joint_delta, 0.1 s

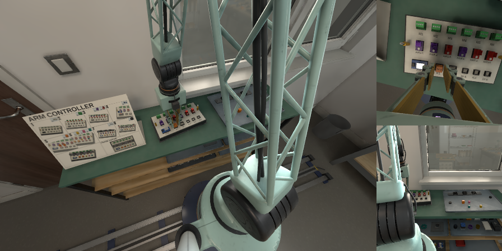R joints -15 24 140 0 16 7, 495 124 902, 0 0 -100, 15 -99 0, 27. Torso joints 76. Base. Camera 51 188 1495, 55 -18 -82, -31 -95 0

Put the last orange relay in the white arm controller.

R524457490502553479505 B500500500
